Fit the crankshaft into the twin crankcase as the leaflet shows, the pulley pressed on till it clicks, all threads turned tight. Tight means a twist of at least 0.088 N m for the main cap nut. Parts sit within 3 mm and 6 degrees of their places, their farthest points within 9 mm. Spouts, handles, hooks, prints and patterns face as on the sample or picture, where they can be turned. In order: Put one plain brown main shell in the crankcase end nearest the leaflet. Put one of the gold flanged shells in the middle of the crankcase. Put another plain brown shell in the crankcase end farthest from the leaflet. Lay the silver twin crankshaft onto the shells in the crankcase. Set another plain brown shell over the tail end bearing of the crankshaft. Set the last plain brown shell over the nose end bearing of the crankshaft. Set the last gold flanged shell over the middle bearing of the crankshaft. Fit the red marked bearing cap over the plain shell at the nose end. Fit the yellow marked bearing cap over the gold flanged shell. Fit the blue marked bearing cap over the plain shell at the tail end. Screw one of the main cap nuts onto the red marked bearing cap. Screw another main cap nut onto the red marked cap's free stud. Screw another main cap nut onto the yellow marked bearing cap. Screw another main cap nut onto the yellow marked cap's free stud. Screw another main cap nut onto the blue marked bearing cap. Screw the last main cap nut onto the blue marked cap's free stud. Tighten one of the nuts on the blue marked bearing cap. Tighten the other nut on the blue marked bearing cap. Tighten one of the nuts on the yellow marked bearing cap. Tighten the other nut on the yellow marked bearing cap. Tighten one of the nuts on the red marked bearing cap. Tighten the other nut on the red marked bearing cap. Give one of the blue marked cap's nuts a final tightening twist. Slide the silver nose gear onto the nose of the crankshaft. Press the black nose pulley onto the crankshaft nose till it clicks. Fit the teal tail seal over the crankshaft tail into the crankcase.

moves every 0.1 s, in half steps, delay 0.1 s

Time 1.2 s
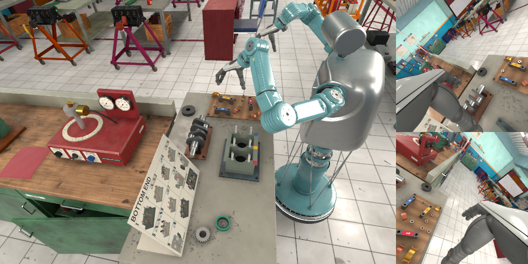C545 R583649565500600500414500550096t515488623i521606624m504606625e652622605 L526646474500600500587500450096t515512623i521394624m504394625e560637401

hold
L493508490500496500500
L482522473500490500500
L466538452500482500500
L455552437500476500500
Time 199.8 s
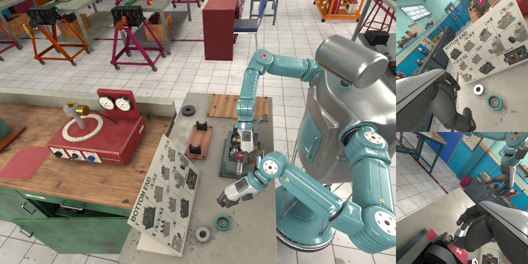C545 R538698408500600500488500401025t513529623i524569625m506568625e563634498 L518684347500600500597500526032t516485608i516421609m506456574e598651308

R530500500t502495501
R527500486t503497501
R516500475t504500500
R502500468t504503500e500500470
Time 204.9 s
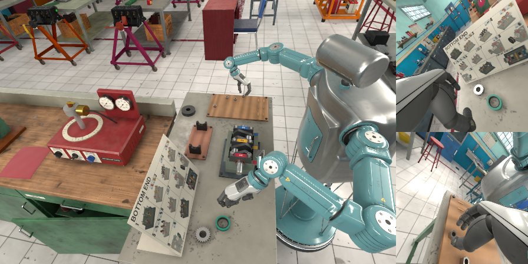C545 R559725568500600499581499441027t515526624i524568625m506568625e601658564 L518684347500600500597500526032t516485608i516421609m506456574e598650308

hold
hold
hold
R500514500
R502528500502502500500
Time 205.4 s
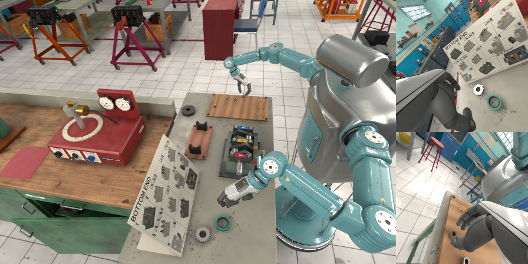C545 R559725568500600500581500441027t515526624i524568625m506568625e601658564 L518684347500600500597500526032t516485608i516421609m506456574e598650308

R502530500
R502524500t500503500i500499501m500497500
R500516498t500505500i500496501m500495500
Rt500505500i500496500m500495500
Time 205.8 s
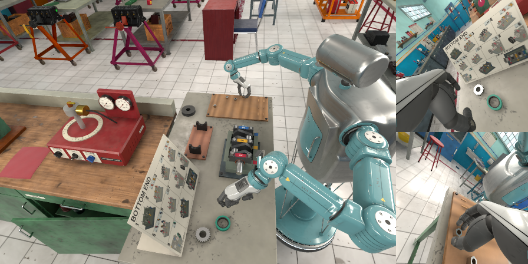C545 R559731568500600501580500440025t515527624i524568626m506567625e600660564 L518684347500600500597500526032t516485608i516421609m506456574e598650308

R498502500t500505500i500493500m500495500
Rt500504500i500493500m500495500
Rt500504500i500494500m500495500
Rt499500500i500493500m500497500
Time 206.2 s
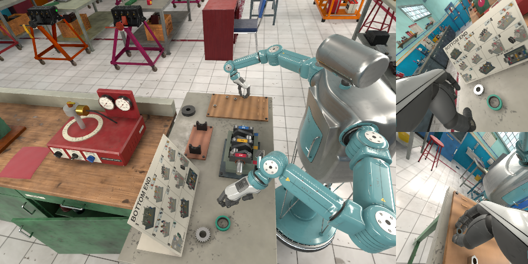C545 R559731568500600501580500440014t515532625i524561626m506561626e600661563 L518684347500600500597500526032t516485608i516421609m506456574e598650308

Rt500502499i499497499m500498499
Rt500507498i499496498m500497498
Rt501512497i499496498m500496498
Rt501513496i499495498m500495498
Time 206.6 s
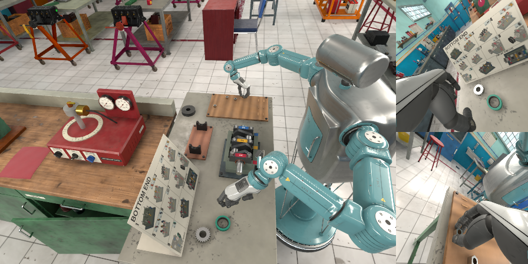C545 R559731568500600501580500440012t515531625i524558626m507559625e600661563 L518684347500600500597500526032t516485608i516421609m506456574e598650308

hold
hold
R500488496t501511497
R499474488500502500500
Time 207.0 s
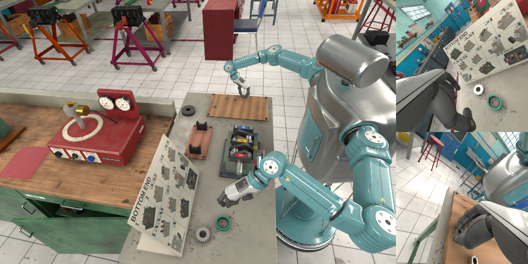C545 R559731568500600501580500440011t515533624i524558625m507559625e600661563 L518684347500600500597500526032t516485608i516421609m506456574e598650308

R491462465500506502500
R485456437500510500500
R477450409498514500500
R474446394498516500500e494478498
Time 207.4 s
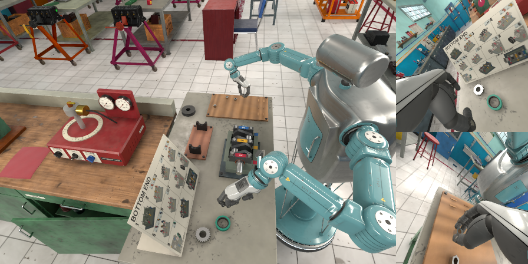C545 R557723558500600501577501436011t515533624i524558625m507559625e602658565 L518684347500600500597500526032t516485608i516421609m506456574e598650308

R472446386500518500500e485478493
R472448384500520500500e479482489
R471450382498520500500e471484484
R471452382498518500500e468482480
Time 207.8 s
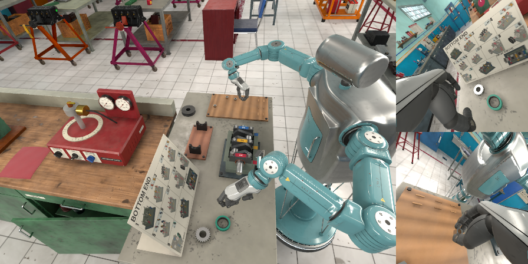C545 R551711534500600501568501426011t515533624i524558625m507559625e599654563 L518684347500600500597500526032t516485608i516421609m506456574e598651308

R471454382498518500500
R471456382498520500500
R471458380498520500500
R469460380498518500500e453478459
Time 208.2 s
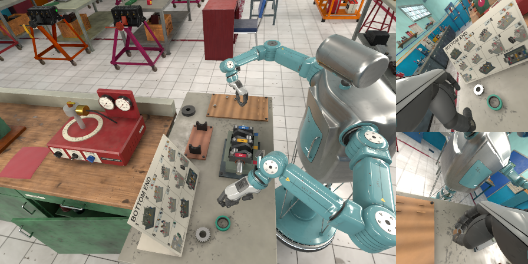C545 R545702509500600501557501418011t515533624i524558625m507559625e591650558 L518684347500600500597500526032t516485608i516421609m506456574e598651308

R469462380498518500500e448476452
R471464378498520500500e448478446
R471470376498520500500e450478439
R469472378500520502500e451478433
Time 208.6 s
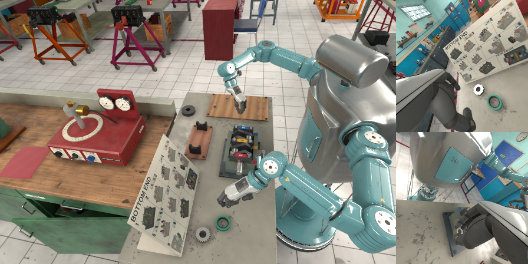C545 R538694482501600500545500411011t515533624i524558625m507559626e580646548 L518684347500600500597500526032t516485608i516421609m506456574e598651308

R469478376500520502500e453482427
R469486376498520500500e454488421
R467498378498520500500e458490415
R470510386498518502500e464496416
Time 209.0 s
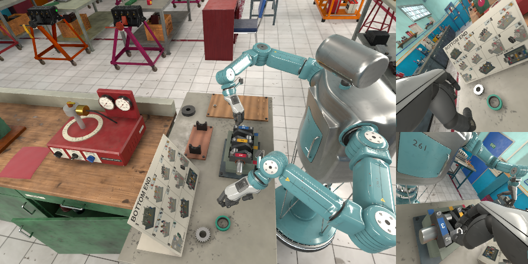C545 R532689456501600500532500405011t515533624i524558625m507559626e570642532 L518684347500600500597500526032t516485608i516421609m506456574e598651308

R478522413500514502500
R484526443500510502500
R490518473
hold
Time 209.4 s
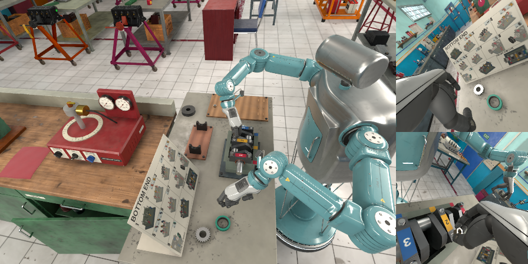C545 R528693439501600501523500403011t515533624i524558625m507559626e564642517 L518684347500600500597500526032t516485608i516421609m506456574e598651308

hold
hold
hold
hold
R500506502t502511497m499494497
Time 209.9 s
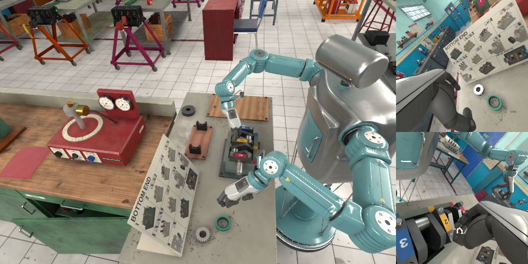C545 R528694439500600500523500403011t515533624i524558625m507559626e563643517 L518684347500600500597500526032t516485608i516421609m506456574e598651308

R502512502498500500500
R502514502
R500512500500502500500
R500510500500506500500
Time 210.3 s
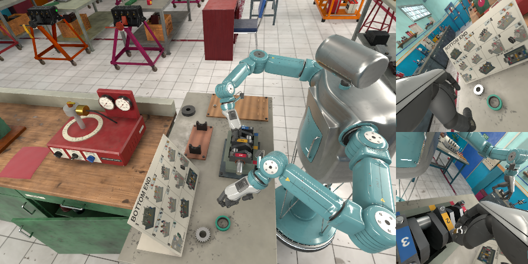C545 R528696439500600499522499403011t516533624i524558625m506559625e563644518 L518684347500600500597500526032t516485608i516421609m506456574e598651308

R500508500500514500500
R500504500500528500500
R500500500500540500500t500510497e514466523
R500500500500552500500
